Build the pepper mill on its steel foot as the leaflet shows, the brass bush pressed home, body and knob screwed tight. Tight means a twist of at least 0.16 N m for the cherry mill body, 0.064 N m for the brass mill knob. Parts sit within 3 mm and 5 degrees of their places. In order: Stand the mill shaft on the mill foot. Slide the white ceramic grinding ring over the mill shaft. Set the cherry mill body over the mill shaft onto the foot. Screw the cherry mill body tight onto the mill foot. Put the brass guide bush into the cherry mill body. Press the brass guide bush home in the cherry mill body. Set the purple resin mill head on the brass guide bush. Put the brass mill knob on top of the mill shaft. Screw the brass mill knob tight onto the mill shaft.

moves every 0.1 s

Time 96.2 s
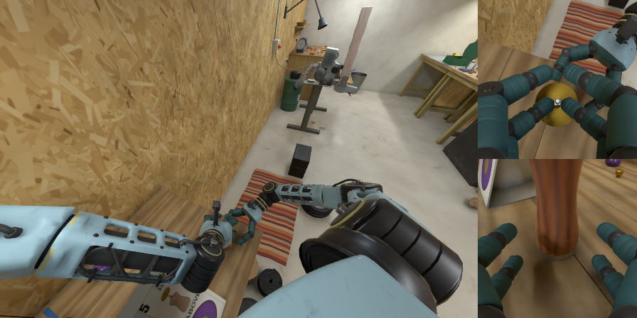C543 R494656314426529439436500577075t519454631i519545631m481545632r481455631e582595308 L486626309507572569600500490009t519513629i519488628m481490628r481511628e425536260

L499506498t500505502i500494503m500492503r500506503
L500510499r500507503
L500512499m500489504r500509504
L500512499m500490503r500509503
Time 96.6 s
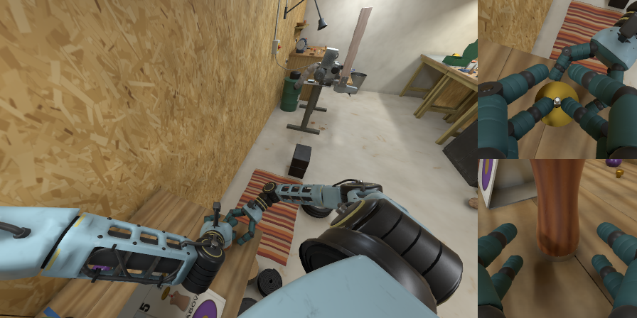C543 R494656314426529439436500577075t519454631i519545631m481545632r481455631e582595309 L486628309507572569600500490018t519518631i519483631m481489628r481511628e426538261

L499512499m500488504r500511504
Lm500487504r500512504
L499511499m500486505r500514505
Lm500485505r500516506
Lm500483506r500517506
L499510499m500482506r500519506
L499503497m500481506r500520506
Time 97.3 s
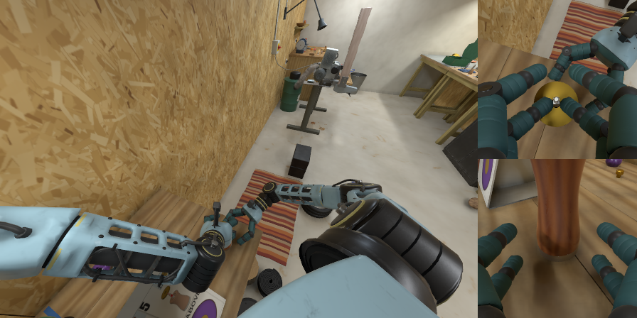C543 R494657314426529439436500577075t519454631i519545631m481545632r481455631e582595309 L486628310507572569600500490019t519518631i519482631m481488628r481511628e426538261

L499495494m500479506r500522506
L498487486m500478506r500523506
L497480480501499500500t500506501i500494500m500476503r500525503e492488493
L496474476502495500500t500518500i500482500m500482498r500518498
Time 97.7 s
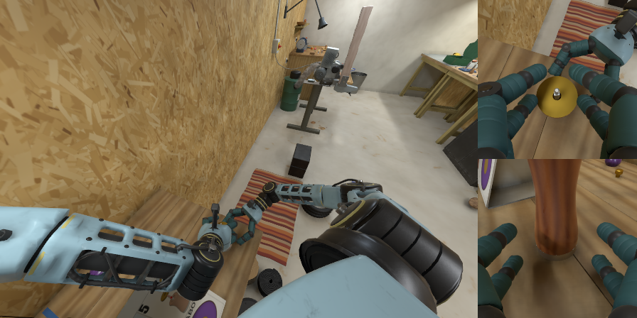C543 R494656314426529439436500577075t519454631i519545631m481545632r481455631e582594308 L486624305507572569600500490021t519519631i519482631m481468635r481532634e424535258

L494472478502490500500t500527500i500472500m500483497r500516497
L492473489503484499500m500490497r500509497
L488475501503480499500m500495498
L484478510503477499500m500499499r500501499
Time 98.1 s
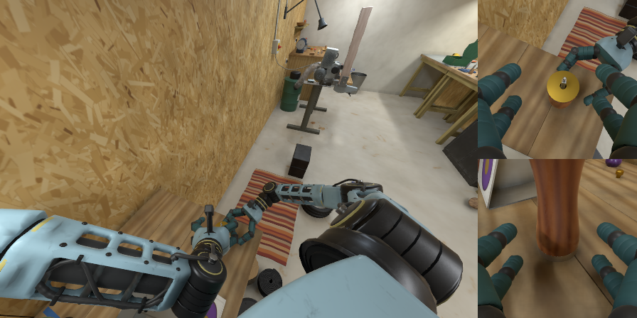C543 R494656314426529439436500577075t519454631i519545631m481545632r481455631e582595308 L483615301496570571600499506072t519545631i519456632m481454632r481546631e424531257

L479480513502476499500
L473481513501476499500
L467483511499477498500
L458486507497477498500
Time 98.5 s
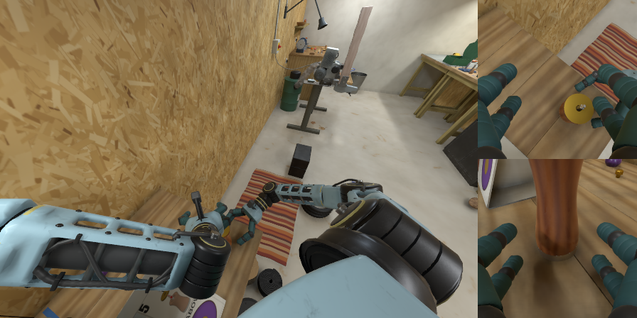C543 R494656314426529439436500577075t519454631i519545631m481545632r481455631e582595308 L474609306478570568594497533076t519546631i519454631m481454631r481546631e422529256

L449489502494478497500
L442493497492479496500
L437497493491480495500
L435503490492481495500
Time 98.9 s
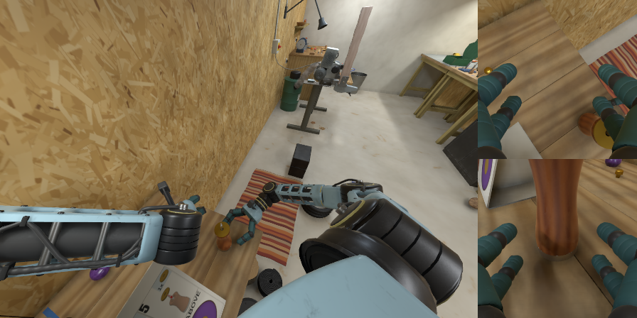C543 R494656314426529439436500577075t519454631i519545631m481545632r481455631e582595308 L452606306465577553581497558076t519546631i519454631m481454631r481546631e408528246

L435507489492482496500
L436512489494483497500
L437516490495483499500
L438521490497483500500
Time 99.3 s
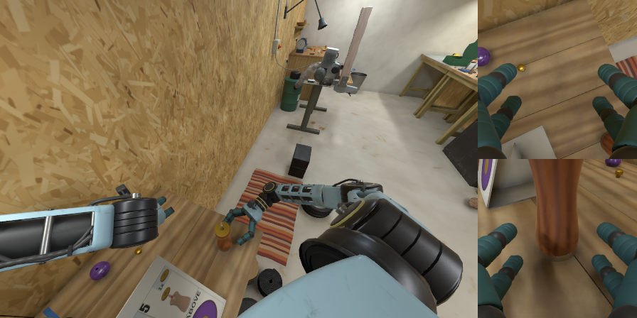C543 R495656314426529439436500577075t519454631i519545631m481545632r481455631e583594308 L433610303460582541569498572076t519546631i519454631m481454631r481546631e401529240

L439525489499482501500
L442530487500480503500
L444533486501479504500
L449536484502478505500
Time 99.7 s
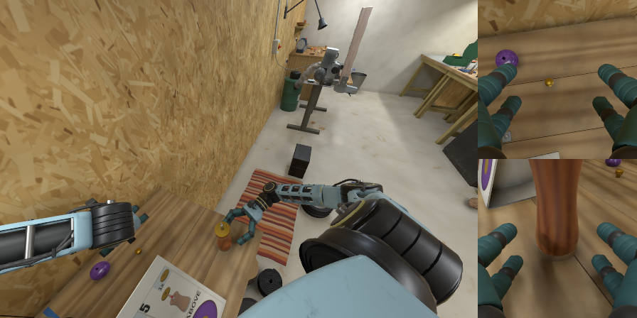C543 R495656314426529439436500577075t519454631i519545631m481545632r481455631e583594308 L412619299450581530551500586076t519546631i519454631m481454631r481546631e395535235

L454537482502478506500
L459537480502477507500e492534501
L464537479502477507500e491542499
L467537477502477507500e491545496
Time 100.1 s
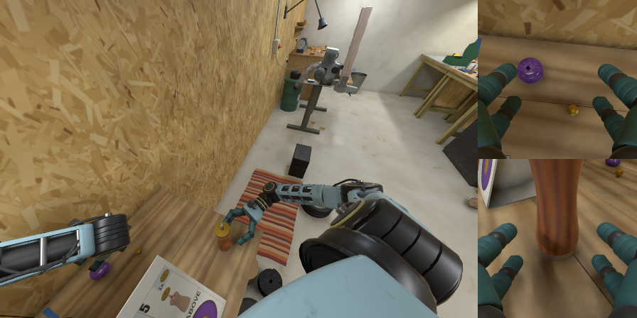C543 R495656314426529439436500577075t519454631i519545631m481545632r481455631e583594308 L397632293439577516527501596076t519546631i519454631m481454631r481546631e392546235

L470537477502478507500e496539500
L475533478501479506500e498536498
L481528481501483505500e499532497
L488518487501489503500e500523498
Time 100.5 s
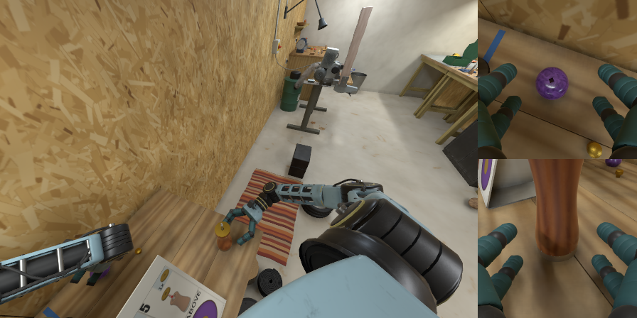C543 R495656314426529439436500577075t519454631i519545631m481545632r481455631e583594308 L388644286432573501502501600076t519546631i519454631m481454631r481546631e390558234

Le500513498
L498502496500498501500
L500500498
hold
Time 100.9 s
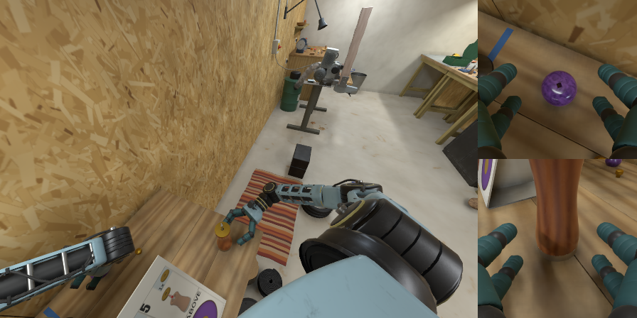C543 R495657314426529439436500577075t519454631i519545631m481545632r481455631e583595308 L386646284430572497497501600076t519546631i519454631m481454631r481546631e390562234

hold
hold
L496508500501500500500t500495500i500504500m500505500r500495500
L491517500
L487525500i500504500r500495500
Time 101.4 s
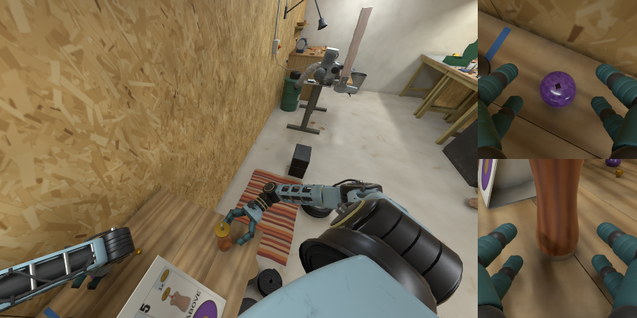C543 R495657314426529439436500577075t519454631i519545631m481545632r481455631e582595308 L385649285430572498497500600070t519542631i519456631m481456631r481543631e390563234

L485528500t500497500i500504500m500504500r500496500
L486526499t500491499i500514499m500514499r500486499e501522494
L489521498t500497500i500504500m500504500r500496500e501519495
L493513497t500502500i500499500m500499500r500502500
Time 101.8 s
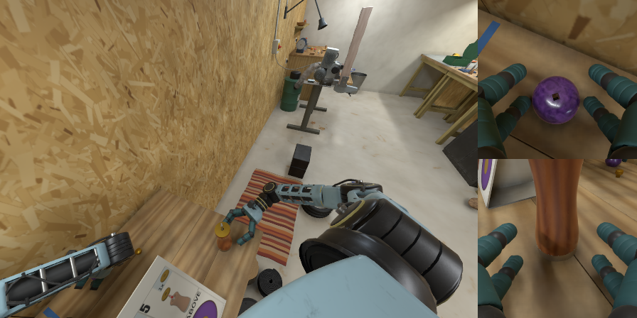C543 R495657314426529439436500577075t519454631i519545631m481545632r481455631e583595308 L380657285430572497496500600055t519536631i519465631m481465631r481534631e391570233

L496506498
Lr500505500
Lt500495500i500505500m500505500r500495500
Lt500495500i500505500m500505500r500495500
